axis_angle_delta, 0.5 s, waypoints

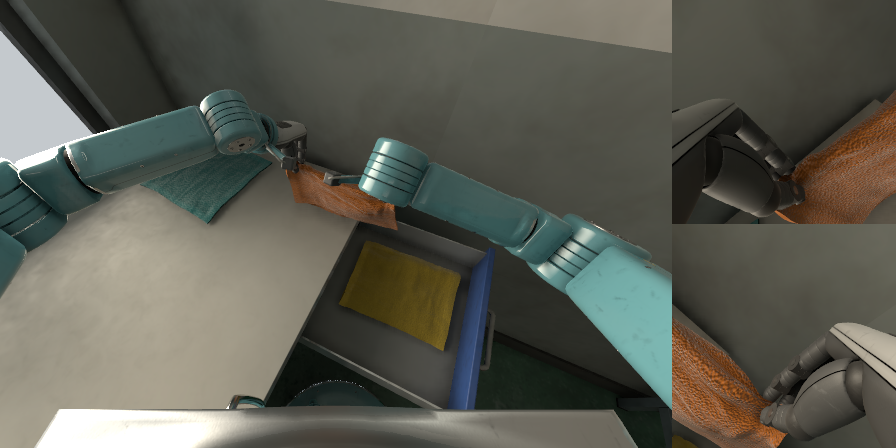R 521 -107 902, 13 -5 -99, 91 -40 14, 1, tips 15 35 125, 22 52 126, 5 51 125. L 608 85 902, 13 -6 -99, -91 40 -14, 1, tips 13 -35 125, 18 -50 125, 3 -51 126. Base. Head 0 55. Camera 159 0 1304, 57 0 -82, 0 -100 0

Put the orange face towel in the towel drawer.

right position: -3.9 -15.9 -2.8; rotation: 0.11 -0.09 -0.99 1.0; gripper: 0.0; thumb: 0.2 2.1 -0.8; index: -0.3 -1.4 -0.6; middle: 0.0 -0.7 -0.4
left position: -3.8 -16.0 -2.7; rotation: 0.70 -0.01 -0.71 0.7; gripper: 0.0; thumb: 0.5 -2.3 -0.8; index: 0.2 1.3 -0.6; middle: 0.1 0.8 -0.4
base: 0.0 0.0 0.0
head: 0.1 -0.1
